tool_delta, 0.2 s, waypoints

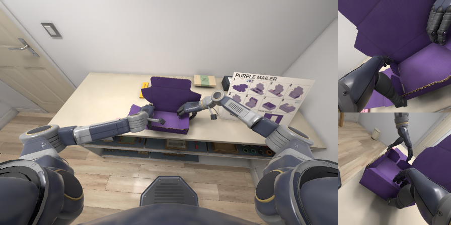R 104 606 401, -23 97 1, -97 -23 7, 52, tips 15 16 125, 21 81 125, 4 84 125, -13 77 121, -27 80 109. L -109 586 386, 1 99 17, -7 17 -98, 96, tips 16 19 119, 21 -113 120, 4 -114 121, -12 -114 118, -28 -111 97. Base. Head 0 54. Camera 653, 0 81 59, 100 0 0

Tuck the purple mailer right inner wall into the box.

R500495507506500500493t500504499i500496500m500496500r500499500l500498500 L500503510494500500500t500500501i500500500m501511503r500500500l500500500 B500500500 E500499
